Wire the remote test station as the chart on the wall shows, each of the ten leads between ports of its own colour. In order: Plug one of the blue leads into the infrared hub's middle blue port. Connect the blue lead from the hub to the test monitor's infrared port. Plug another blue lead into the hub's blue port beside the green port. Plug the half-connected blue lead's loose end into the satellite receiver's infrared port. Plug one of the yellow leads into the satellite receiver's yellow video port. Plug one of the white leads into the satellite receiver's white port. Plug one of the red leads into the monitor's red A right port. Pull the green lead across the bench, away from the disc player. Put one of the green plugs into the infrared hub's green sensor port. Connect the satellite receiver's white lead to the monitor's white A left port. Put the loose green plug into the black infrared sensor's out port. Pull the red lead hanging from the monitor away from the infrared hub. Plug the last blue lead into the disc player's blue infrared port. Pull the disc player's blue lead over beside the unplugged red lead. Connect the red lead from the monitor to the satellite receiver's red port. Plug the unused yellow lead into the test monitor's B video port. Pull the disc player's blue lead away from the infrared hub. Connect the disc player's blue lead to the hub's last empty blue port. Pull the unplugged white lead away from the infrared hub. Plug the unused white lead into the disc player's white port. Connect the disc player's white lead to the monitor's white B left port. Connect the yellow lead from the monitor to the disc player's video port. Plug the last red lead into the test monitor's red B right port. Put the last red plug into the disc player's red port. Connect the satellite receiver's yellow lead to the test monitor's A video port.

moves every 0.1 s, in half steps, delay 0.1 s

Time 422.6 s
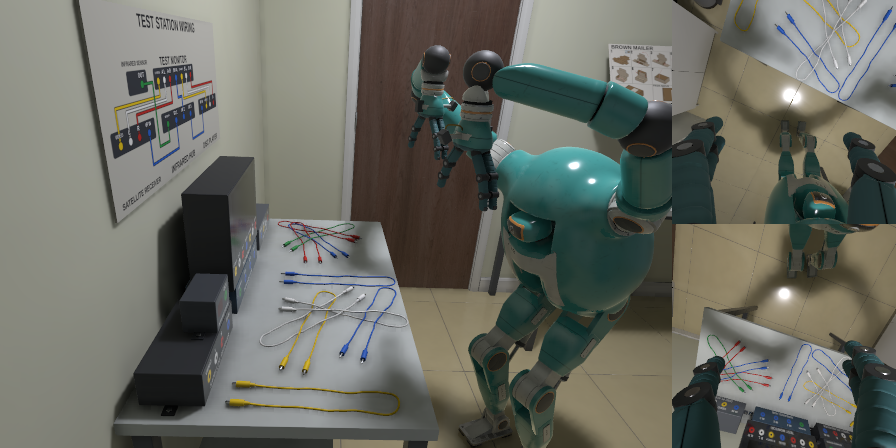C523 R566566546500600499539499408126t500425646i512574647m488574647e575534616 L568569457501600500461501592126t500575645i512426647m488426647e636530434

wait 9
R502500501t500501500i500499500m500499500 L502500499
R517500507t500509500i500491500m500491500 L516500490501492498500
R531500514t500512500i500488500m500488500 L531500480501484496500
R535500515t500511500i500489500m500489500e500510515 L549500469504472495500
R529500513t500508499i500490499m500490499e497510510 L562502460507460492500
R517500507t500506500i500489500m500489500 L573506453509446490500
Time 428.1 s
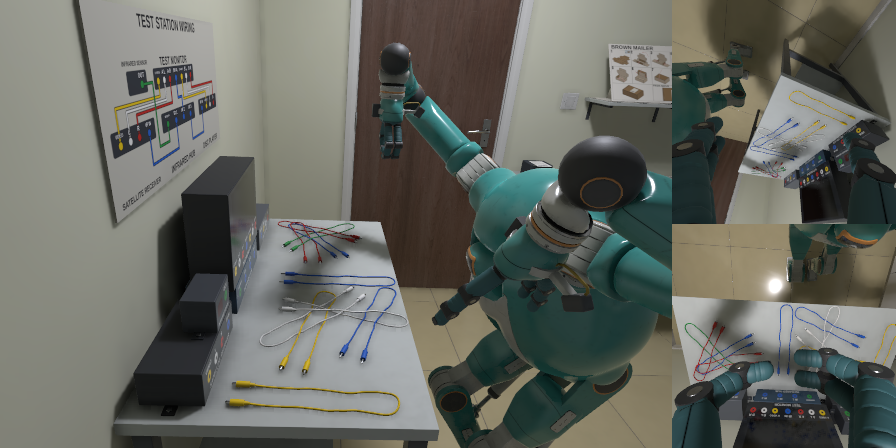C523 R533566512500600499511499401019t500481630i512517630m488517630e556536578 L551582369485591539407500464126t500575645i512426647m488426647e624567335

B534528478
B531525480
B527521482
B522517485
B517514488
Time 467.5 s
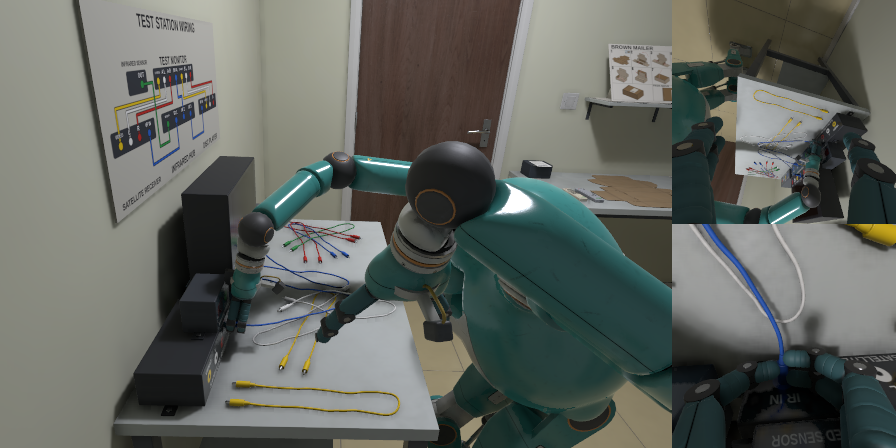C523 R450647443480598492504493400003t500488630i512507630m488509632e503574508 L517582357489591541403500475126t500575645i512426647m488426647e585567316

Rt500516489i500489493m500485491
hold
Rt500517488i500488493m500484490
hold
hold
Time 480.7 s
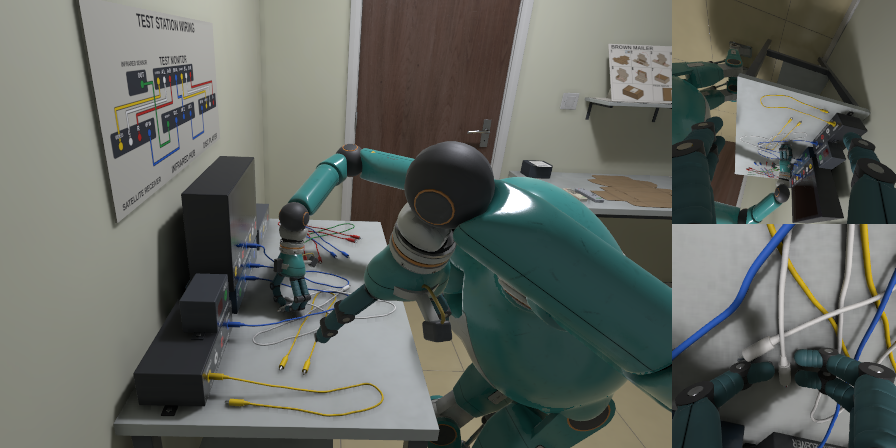C523 R474655473494597476568486428018t500483628i512518630m488518630e513578550 L517582357489591541403500475126t500575645i512426647m488426647e585567316

Rt500498502
Rt500498503
Rt500502502i500496500m500496500
Rt500503502m500495500
Ri500495500
Rt500502501i500496500m500495500
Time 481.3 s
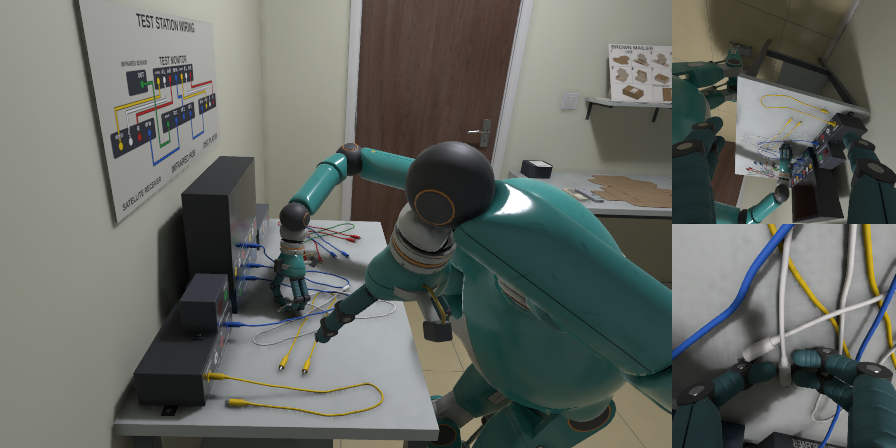C523 R474655473493597476569487428014t500484628i512515630m488515630e513577550 L517582357489591541403500475126t500575645i512426647m488426647e585567316

Rt500502501i500496500m500495500
Ri500496501m500495500
R502508501t500498501i500496501m500501500
Ri500496501m500501500
Ri500496501
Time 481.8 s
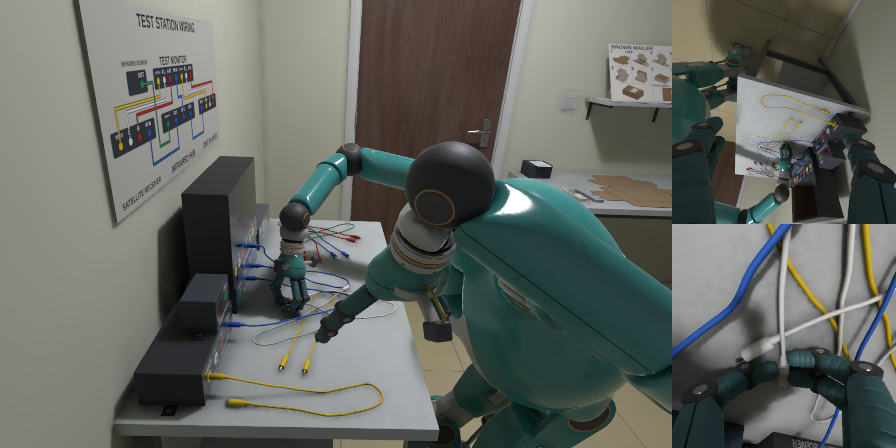C523 R474655473493597475569487428007t500486628i512511630m488511631e513578550 L517582357489591541403500475126t500575645i512426647m488426647e585567316

Ri500496501
Rt500504499i500498499m500496498
Rt500509496i500495497m500492496
Rt500512493i500492495m500490494
R501496502m500490495
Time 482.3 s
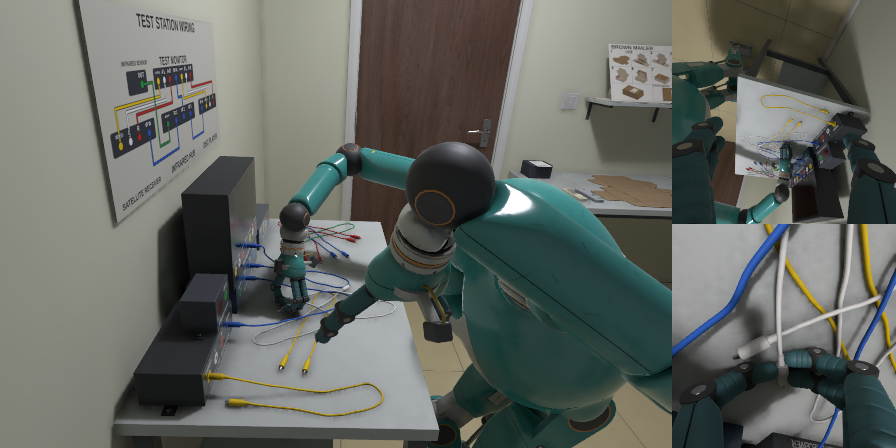C523 R474655473494597475569486428005t500487628i512508629m488510630e513578550 L517582357489591541403500475126t500575645i512426647m488426647e585567316

R501484502t500511495
R498470499t500510495i500493497m500491495
R501466498t500508496i500494498m500492496
R501478498t500508496
hold
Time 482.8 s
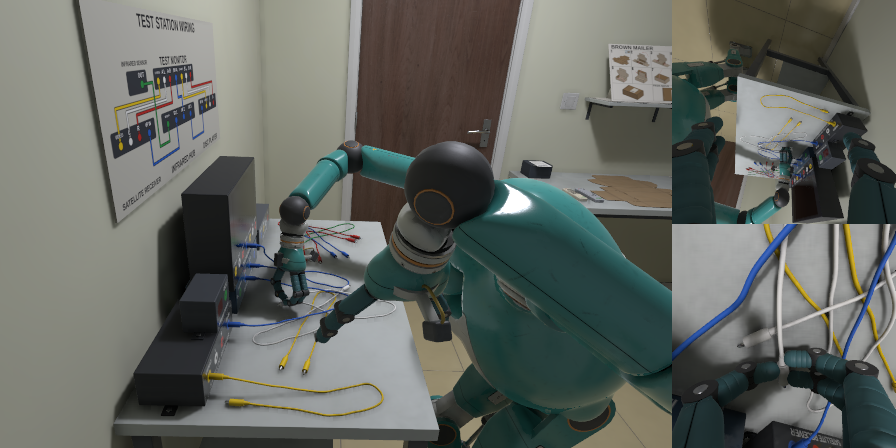C523 R474650473494597476568486428004t500487628i512508630m488510631e513575551 L517582357489591541403500475126t500575645i512426647m488426647e585567316

hold
hold
R498482491500504500500
R496462478500510500500
R494452457498516499500e488474469
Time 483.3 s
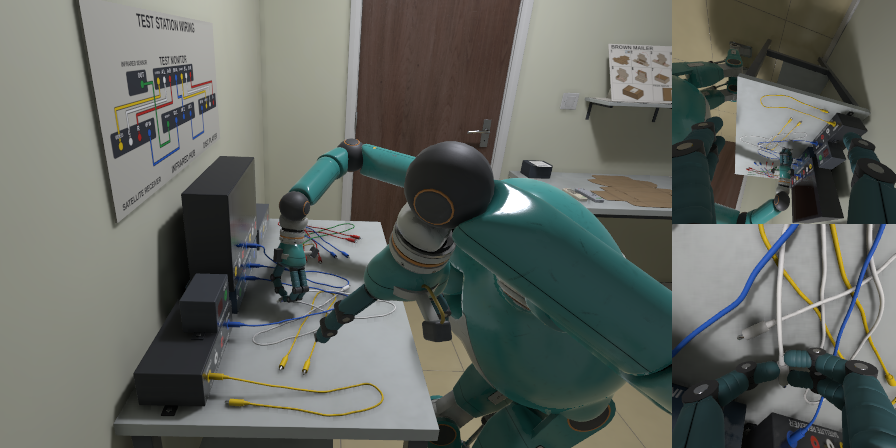C523 R474646472493597476567486427004t500487629i512508630m488510631e513574551 L517582357489591541403500475126t500575645i512426647m488426647e585567316

R491454434499524498500e480472448
R487466412499532498500e473478425
R484478395499538498500e470488407
R484492388497544497500e471496395
R482498386496546499500e479498391
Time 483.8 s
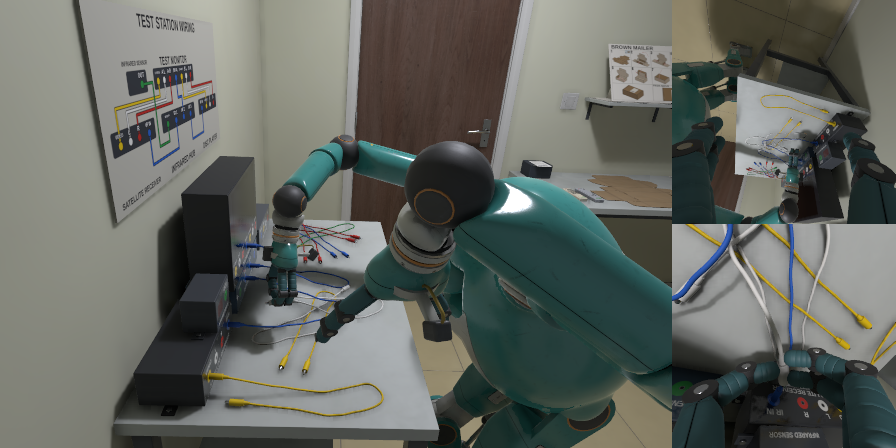C523 R471637449489597477543483411004t500487629i512508630m488510631e507569534 L517582357489591541403500475126t500575645i512426647m488426647e585567316

R482504386496544501500t500510495i500492496m500490495e486502387
R484512388496540501500t500511493i500491495e494508388
R485526404498534501500t500512493i500490495m500488494e500520396
R481538423498528501500t500513492e504532411
R470538453498520501500e506532439
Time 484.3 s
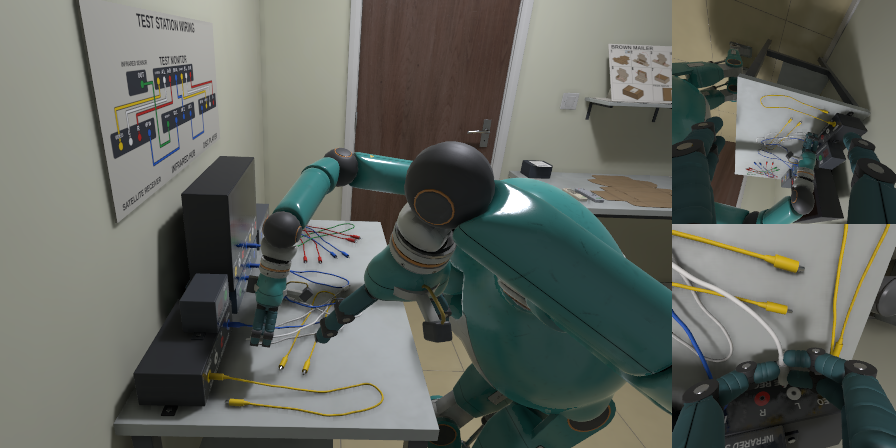C523 R466641420482596480507481402004t500487629i512507630m488510631e504571503 L517581357489591541403500475126t500575645i512426647m488426647e585567316

R461536478498512499500i500490494m500488493e506532460
R461522492t500512493i500491495m500489494
R469510499t500510495i500493496m500491495
R483502501
R496500501499500502500
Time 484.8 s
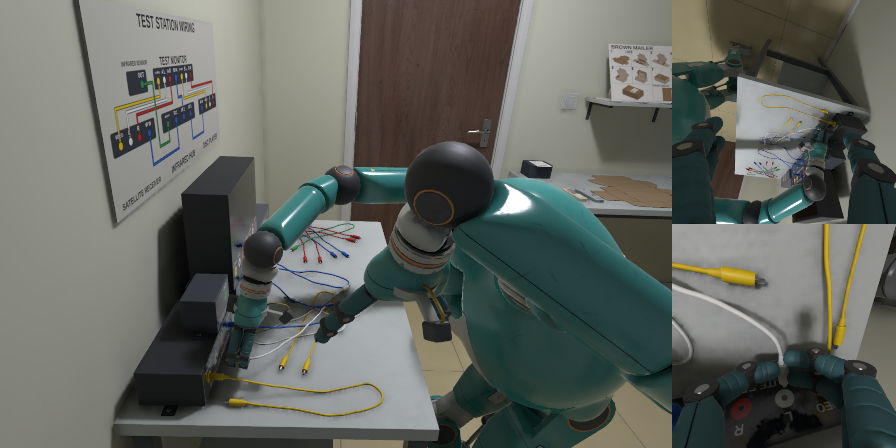C523 R457648415481596480499480402004t500488630i512507631m488510631e505578491 L517582357489591541403500475126t500575645i512426647m488426647e585567316

Rm500490495
hold
hold
R494498500t500511493i500492495m500489494
R489498503t500512493i500491495
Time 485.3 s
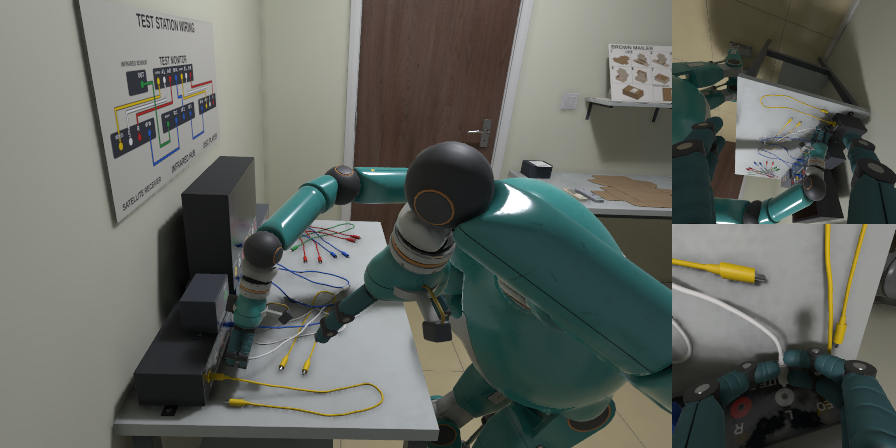C523 R457648415480596480499479402004t500488630i512507631m488510632e505579491 L517582357489591541403500475126t500575645i512426647m488426647e585567316

R487500502m500489493
R485500500t500512492
R490500499
R492500500
R490500499
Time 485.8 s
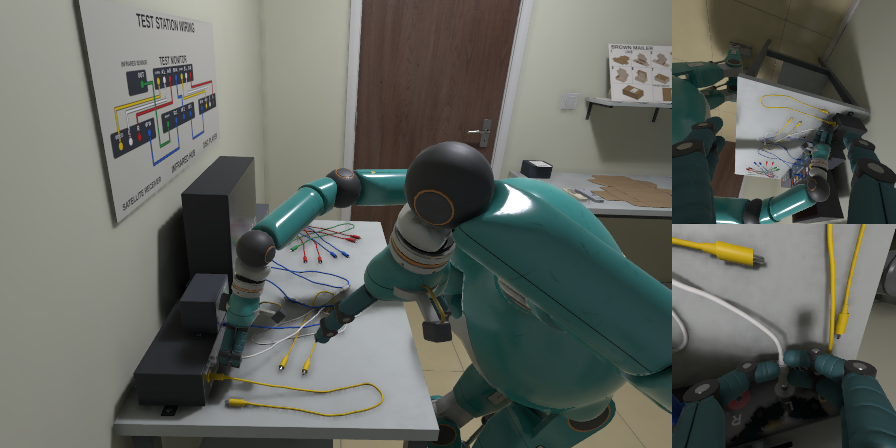C523 R453647416480596480499479402004t500488630i512507631m488510632e506580489 L517582357489591541403500475126t500575645i512426647m488426647e585567316

R490500499
R487500500
R485498502t500514491i500489493m500487492
R483498501t500515490i500488493m500486492
R479498502t500516489i500487492m500485491
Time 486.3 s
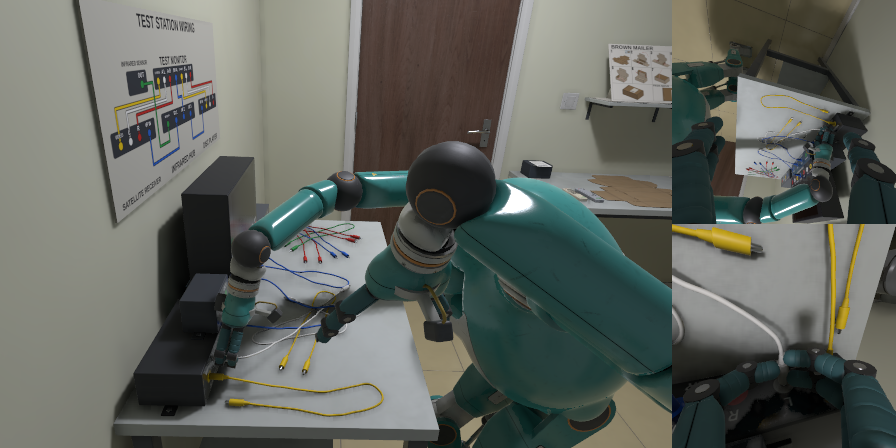C523 R452647415481596480499480402004t500488630i512507630m488510631e506581487 L517582357489591541403500475126t500575645i512426647m488426647e585567316

R479498502
hold
R495498503t500517488
R501498502
R504498501
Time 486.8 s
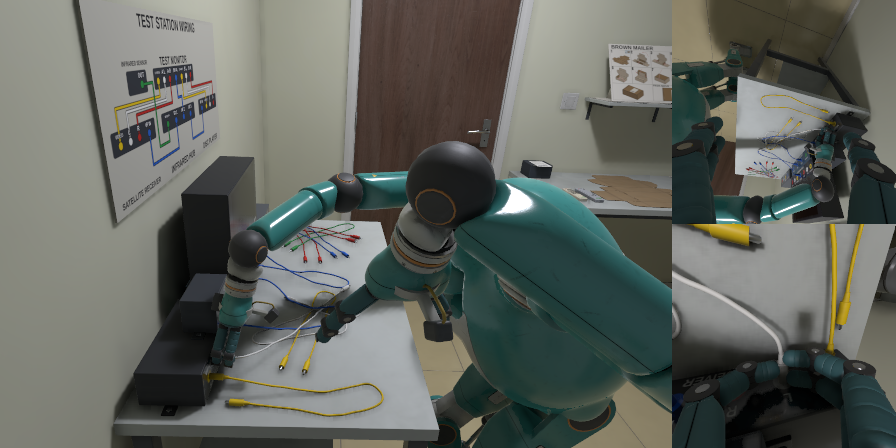C523 R450647416480596480499479402003t500488630i512507630m488510632e507582486 L517582357489591541403500475126t500575645i512426647m488426647e585567316

hold
Rt500515489i500488493m500486491
Rt500517488i500487492m500485490
hold
Rt500512492i500493495m500490493
Rt500502498i500503499m500500497
Rt500494500i500510500m500507498
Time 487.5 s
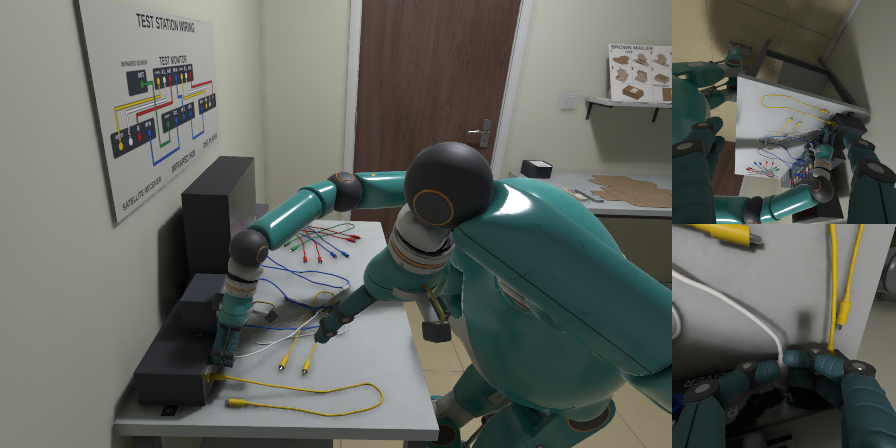C523 R450647416480596480499479402004t500488630i512507630m488510632e506581487 L517582357489591541403500475126t500575645i512426647m488426647e585567316

Rt500493501i500510500m500508499
Rt500493500i500509500m500508500
Rt500497499i500504500m500504500
Rm500501500
R502498501
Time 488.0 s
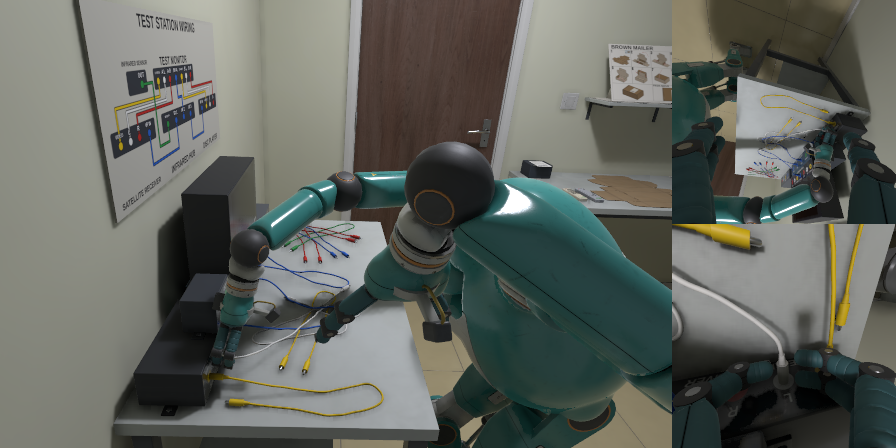C523 R451647416480596480499479402020t500481630i512518630m488518630e506581487 L517582357489591541403500475126t500575645i512426647m488426647e585567316

R509486505t500501500
R518470510
R532456518500494500500e493454544
R543444532500488500500
R539434558501478498500
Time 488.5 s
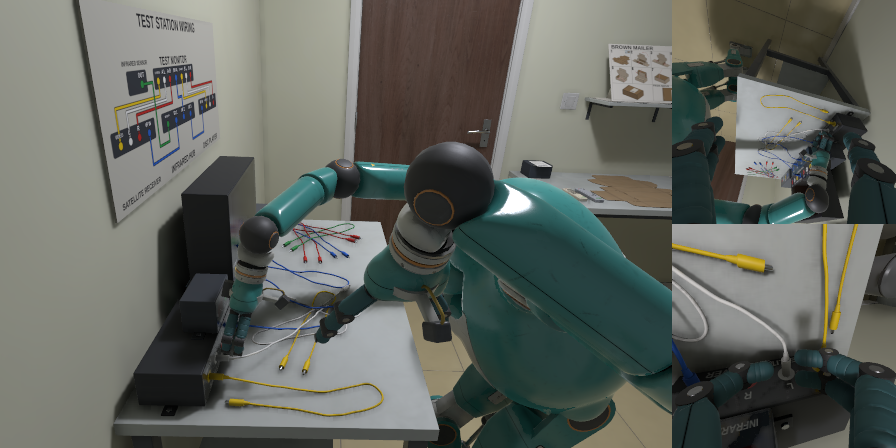C523 R456639419480596479502479402019t500482629i512518630m488518630e505575493 L517582357489591541403500475126t500575645i512426647m488426647e585567316

R530430580501470498500
R524434595502464499500
R523446605502458499500e509474607
R523464611503454497500e518488608
R523480618503450497500e525496610
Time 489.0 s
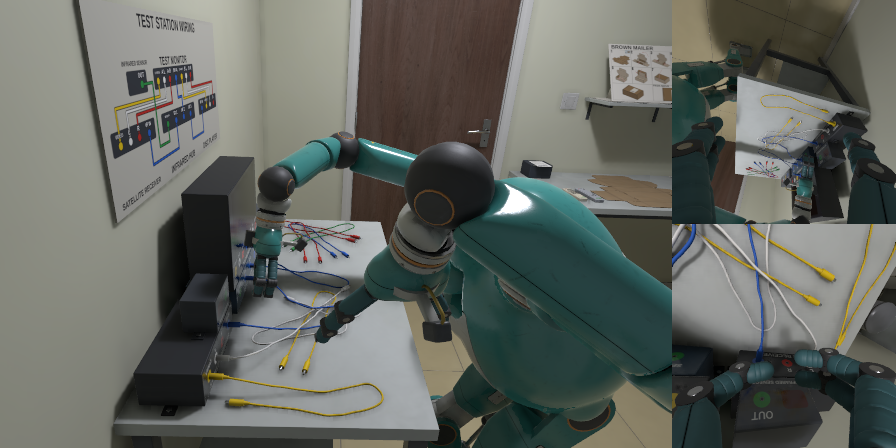C523 R464622443487596475534481408019t500482629i512518630m488518630e506564521 L517582357489591541403500475126t500575645i512426647m488426647e585567316

R524492620502448499500
R524496620502446499500
R524502620502444499500
R523502618502444499500e542512582
R523500618502446501500e546506575
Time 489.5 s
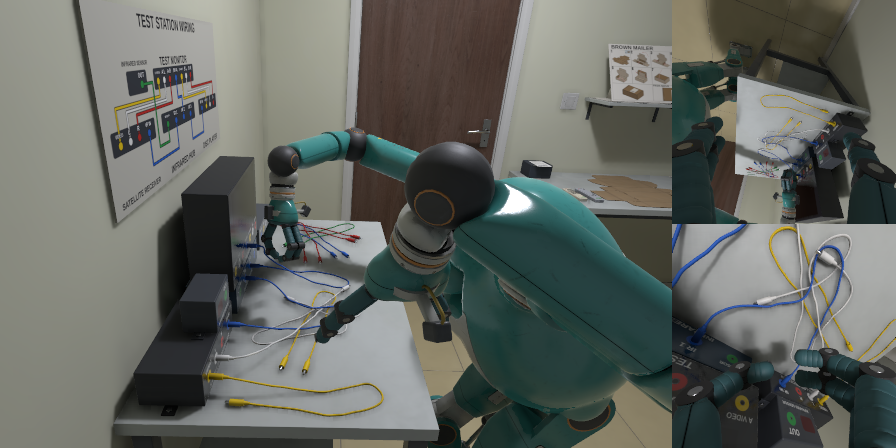C523 R471621476499597474574483435019t500482629i512518630m488518630e514566549 L517582357489591541403500475126t500575645i512426647m488426647e585567316

R525500618502446501500e548506569
R525504618502446501500e550508563
R523510618500448500500e552506557
R522526613500452500500
R523542605502456501500
